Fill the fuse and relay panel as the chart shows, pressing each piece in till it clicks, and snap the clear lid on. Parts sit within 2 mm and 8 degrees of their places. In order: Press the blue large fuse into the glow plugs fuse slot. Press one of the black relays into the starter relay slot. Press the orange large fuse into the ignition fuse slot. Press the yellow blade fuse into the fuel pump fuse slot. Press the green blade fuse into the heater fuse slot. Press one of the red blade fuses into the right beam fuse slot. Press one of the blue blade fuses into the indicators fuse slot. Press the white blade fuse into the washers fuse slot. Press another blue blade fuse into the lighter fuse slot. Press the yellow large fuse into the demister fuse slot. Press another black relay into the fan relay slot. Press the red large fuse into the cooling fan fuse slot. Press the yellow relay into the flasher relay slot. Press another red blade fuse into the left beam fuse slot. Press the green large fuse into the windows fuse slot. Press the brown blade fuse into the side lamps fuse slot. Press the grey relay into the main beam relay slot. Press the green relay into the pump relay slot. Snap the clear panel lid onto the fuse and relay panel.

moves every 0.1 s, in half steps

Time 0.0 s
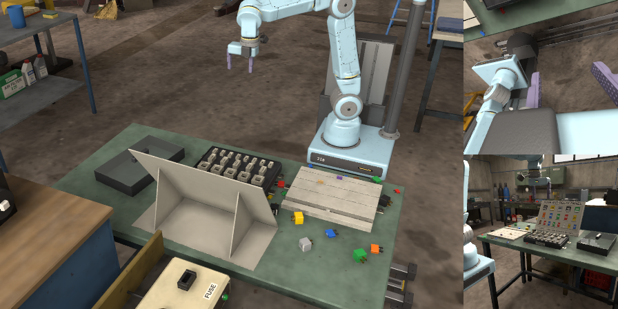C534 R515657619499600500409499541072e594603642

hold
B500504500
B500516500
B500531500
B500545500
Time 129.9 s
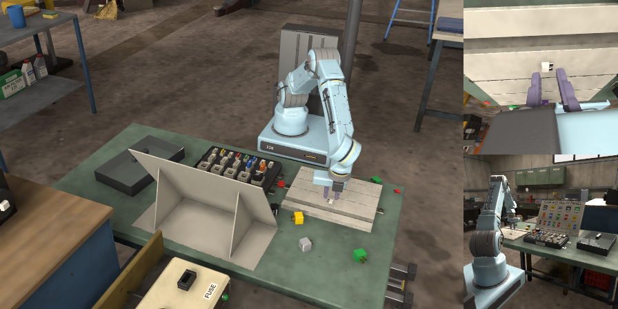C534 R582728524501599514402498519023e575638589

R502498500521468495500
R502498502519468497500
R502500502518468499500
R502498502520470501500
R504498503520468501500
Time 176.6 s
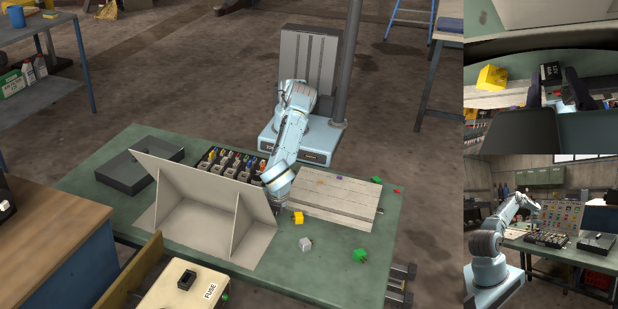C534 R537734516510594533405500531036e555663574

hold
R500500500500500500464
hold
hold
hold
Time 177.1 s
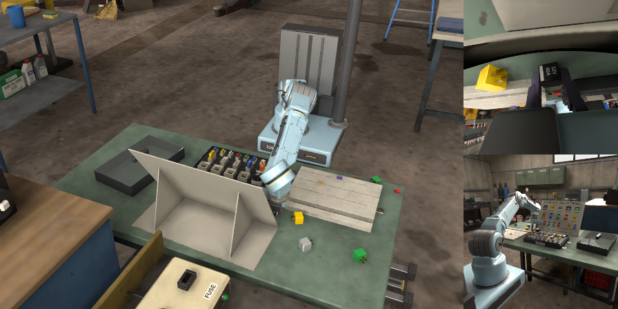C534 R537734516510594533405500531028e555663574

hold
hold
hold
hold
R500488500
R502476502500498500500
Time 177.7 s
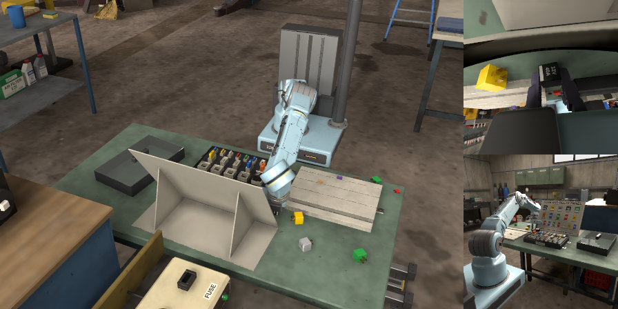C534 R537733516510594533405500531027e555663574

R505466507500488500500
R512466514500476500500
R522466526500468500500
R531472539502464500500
R539482550502462500500
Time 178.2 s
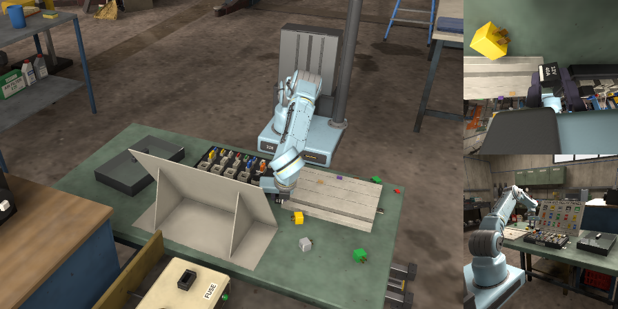C534 R541725522503594535400500509027e560652579

R548490560502462500500e550436542
R554494569502464500500e552434546
R558496571502464500500e547436550
R554500569500462500500e541444549
R551504564500464500500
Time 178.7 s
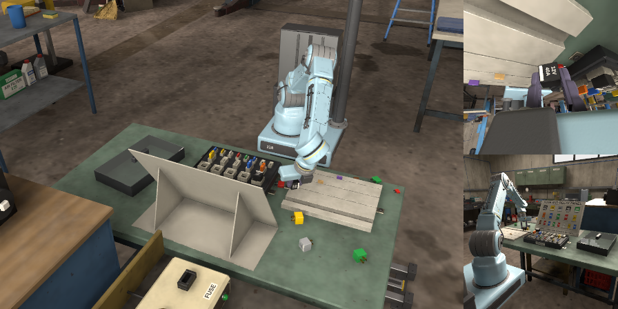C534 R555724540490593534404500474027e573635591

R543508553502464500500
R534508542502464500500
R524510530502466500500
R515510520500472500500
R509514509500482500500
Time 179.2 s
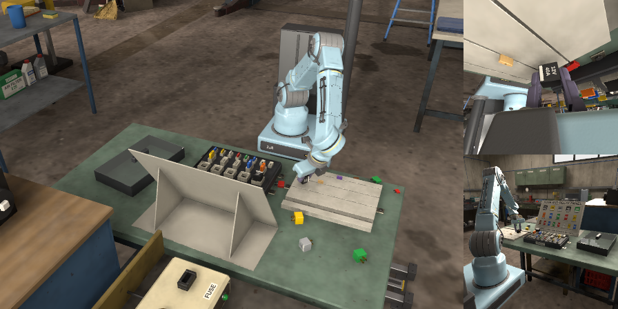C534 R564726550480593530417500445027e578629599

R504518503
R500516500
R498512500500502500510
R498506500500502500509
hold
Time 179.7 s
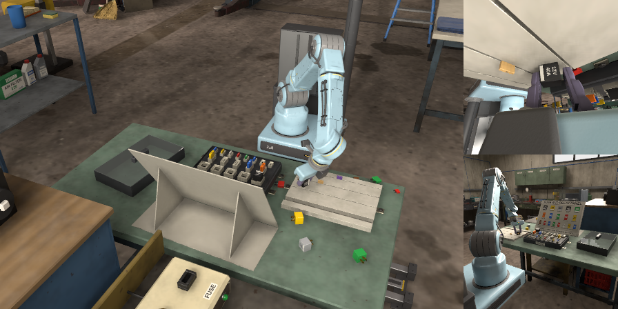C534 R564730550479593530418500443036e579630597

hold
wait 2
R502496502
R504490503502500500500
R504490501507498505500
R502492498515498510500
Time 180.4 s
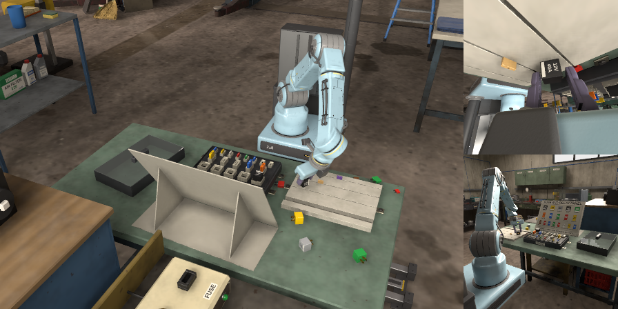C534 R565728551477592532418500442036e580630597

R505492497520500515500
R505490495524500518500
R507490493528500518500
R507490491528498518500
R509490493528498518500
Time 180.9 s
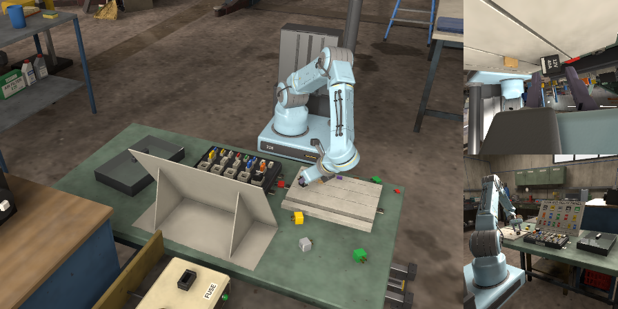C534 R566726549464578551419500442036e586639590

R507492493527500520500
R505494495527500520500
R505494495526498518500
R504494499520498513500
R502498498513500508500
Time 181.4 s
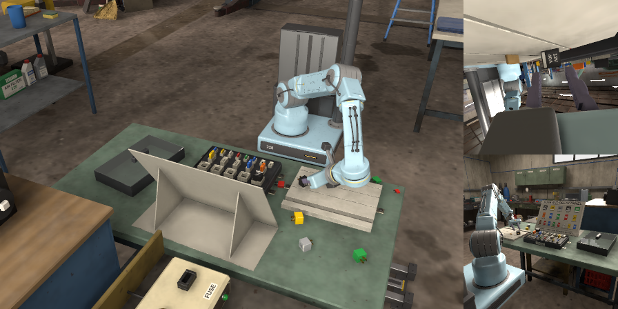C534 R568724548452558566419500441036e592652584

R500498500
hold
hold
hold
R491504507500502500500
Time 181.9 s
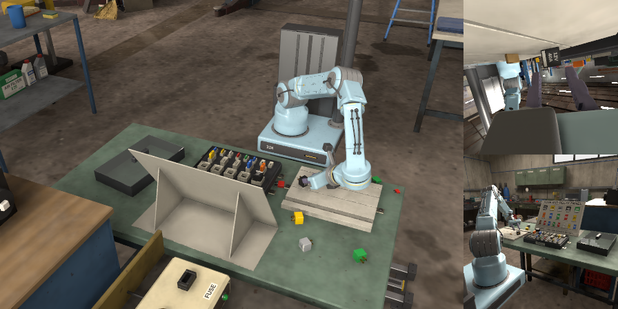C534 R568723548452556567419500441036e593653583

R482508513500504500500
R484516512
R491524507
R497526506
R498520502
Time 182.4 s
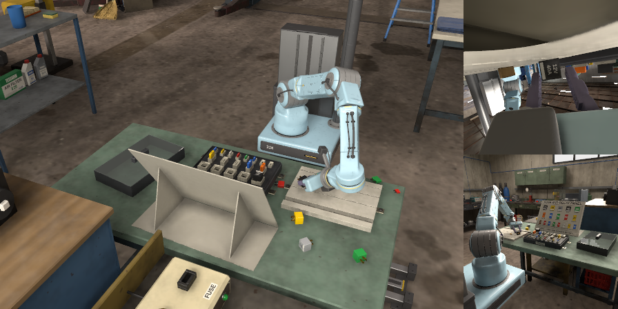C534 R565728550453556568418500443036e591653582

R500512500
R500508500
hold
R500500500
R500500500500500500464
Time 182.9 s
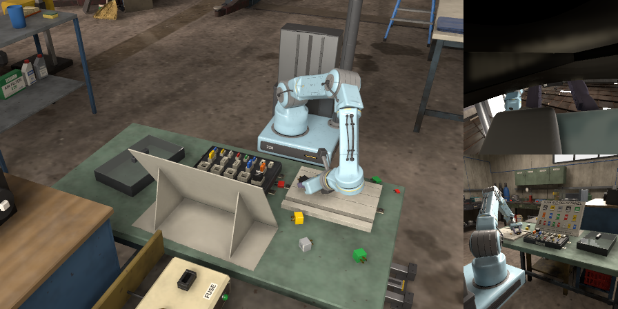C534 R565730550453556568418500443036e591654582

hold
R500500500
hold
hold
hold
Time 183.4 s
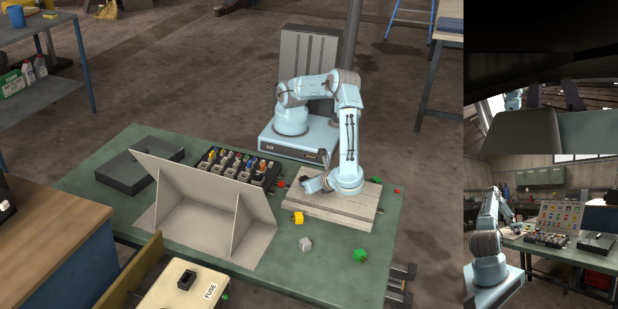C534 R565730550453556568418500443027e591654582

hold
hold
R500488500
R498476500498500500500
R492470501491496495500
R483468504482492487500
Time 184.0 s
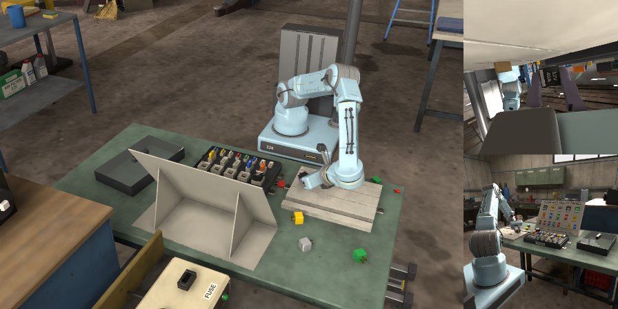C534 R563725551453560565419500441027e590650584

R475464506476490482500
R471462508473488480500
R463460507473488478500
R454460509473488476500e457428558
R446464510473488476500
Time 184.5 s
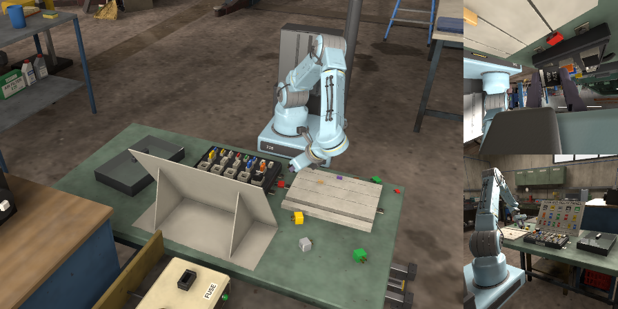C534 R553715553462582542426500433027e580630597

R439464515475488476500
R429466516475488476500
R423470517476488474500
R416474518476490474500
R410480519478490474500
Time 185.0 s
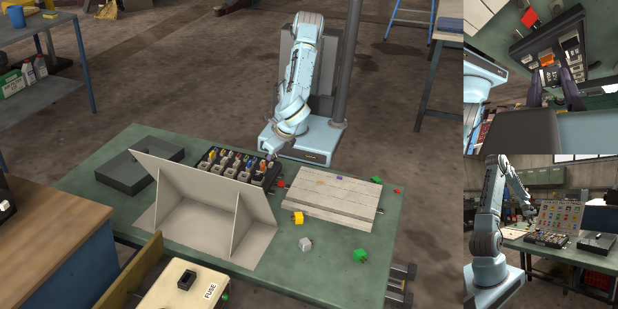C534 R533707557479596519434500425027e564616613

R410490519480488475500
R410498519480488475500
R412504519478490472500
R414508518478490472500
R416512518478488470500
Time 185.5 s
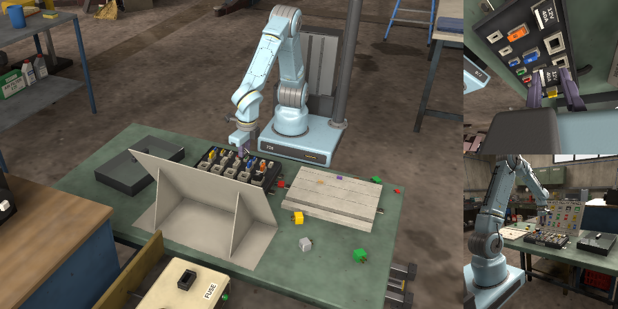C534 R509707562503600498443500418027e545613622

R423516517480488471500
R435518515482490471500
R444518512482490469500
R452518509482488469500
R458520510482488469500e429532502
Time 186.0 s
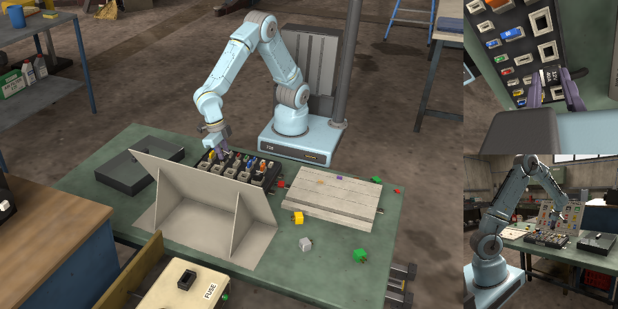C534 R493712566531594484452500412027e524619625

R467522507484488469500
R471522506484488469500
R479516505489492478500
R490508502494496487500
R498502500497498493500
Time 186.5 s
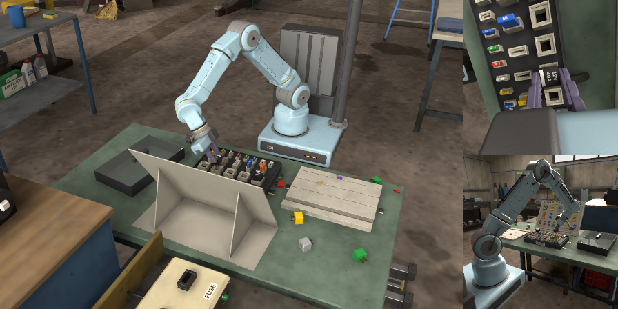C534 R487716567550583478459500409027e510627625

R500502500
hold
hold
hold
R500508500500502502500
R500516500
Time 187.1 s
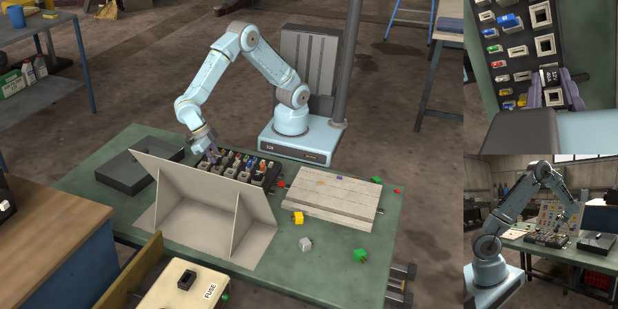C534 R487717567550583477459500409027e509627625

R500516500
R500512500500500502500
R500514500
R502516500
R500520500
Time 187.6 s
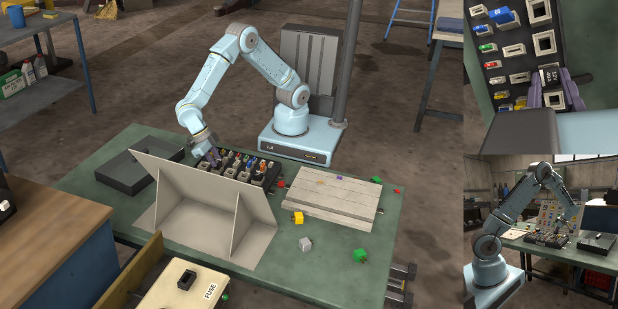C534 R487721567549584477459499409027e508629625

R500524500
R502524498
R502524498
R500514498
R500508500
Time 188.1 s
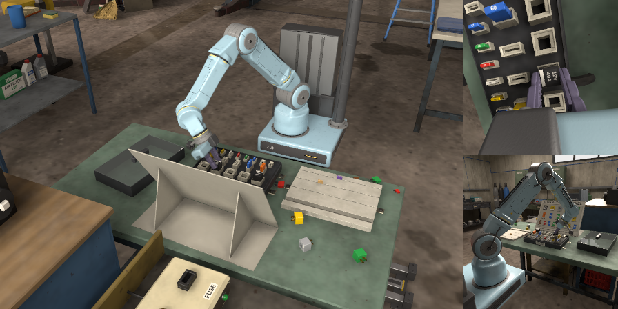C534 R487722567549584476458498409027e507629624

R500506500
hold
hold
R500506500500500500510
R500506500500500500509
hold
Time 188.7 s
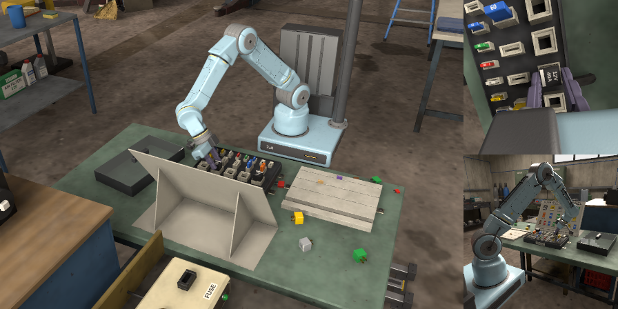C534 R487723567550583476458499409034e507630625

hold
R500498500
R502494500
R502482502
R500468502
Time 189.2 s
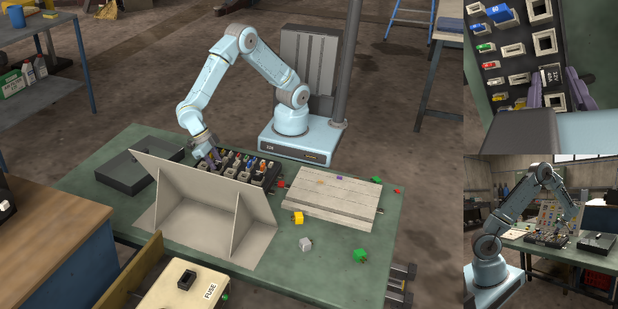C534 R488721567549584476459499409036e508629625

R504462499503498507500
R513470496508496517500
R523480495512494526500
R529484496515494533500
R539486494515494535500
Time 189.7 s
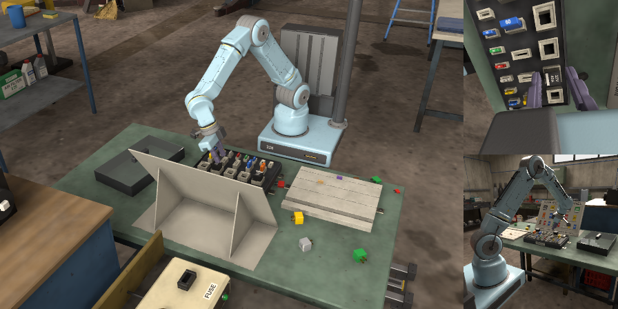C534 R492714567535593485462499408036e519621625

R552486492515494537500
R562488489515492537500
R572490489513492536500
R581494486513492536500
R587496487513494536500
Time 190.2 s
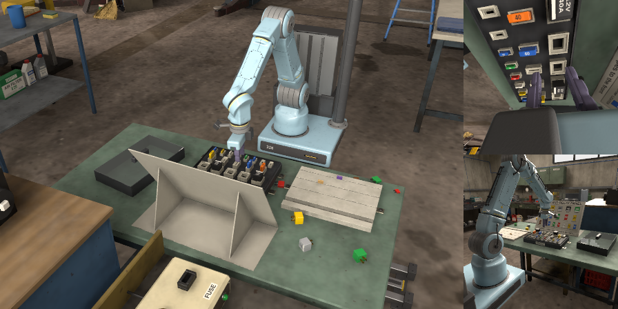C534 R510711564502600499468499405036e541614623

R589500485513494536500
R589504487513494536500
R581514486511492538500e583506474
R573528487511492538500e582516464
R564540489511494538500
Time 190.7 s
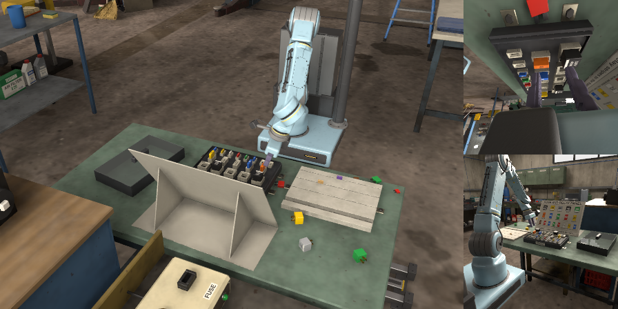C534 R532714560469595508474500403036e563614617

R552550492511494538500
R539554494509494536500
R531556497509494536500
R523546497508496527500
R514530498505496519500
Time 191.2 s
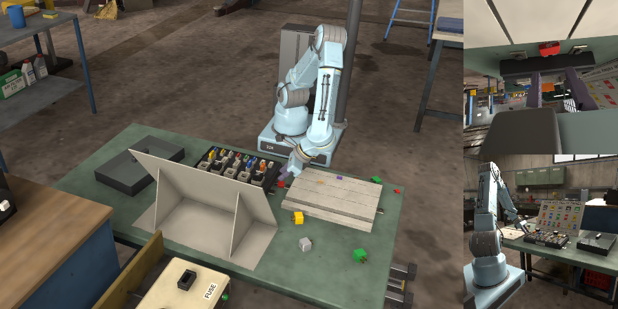C534 R543728558440579513479501402036e582625603

R504514501
hold
R500502500500500500500
hold
hold
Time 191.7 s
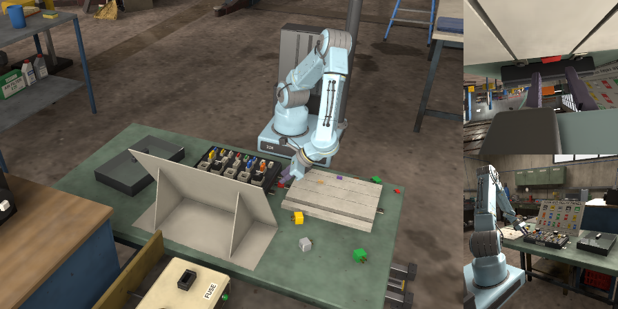C534 R543730558437576513480501402036e585627602

R496510497
R492520497
R492526497
R498522500
R500514500
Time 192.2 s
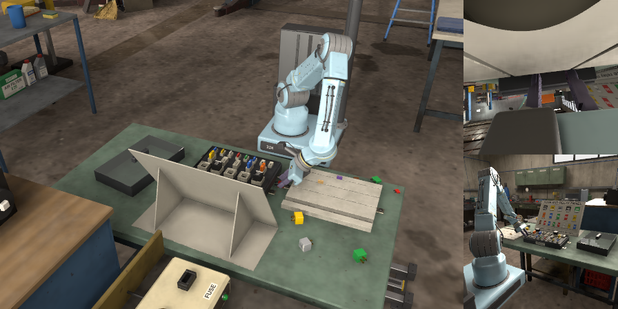C534 R542734558437576514480501402036e585630599

R500506500
hold
hold
R500500500500500500464
hold
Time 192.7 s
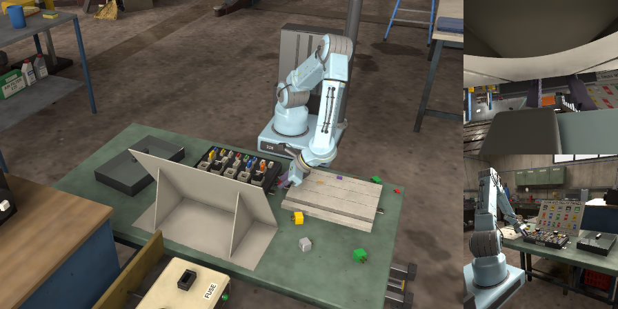C534 R542735558437576513480501402031e585631598

hold
hold
hold
hold
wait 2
R500484500
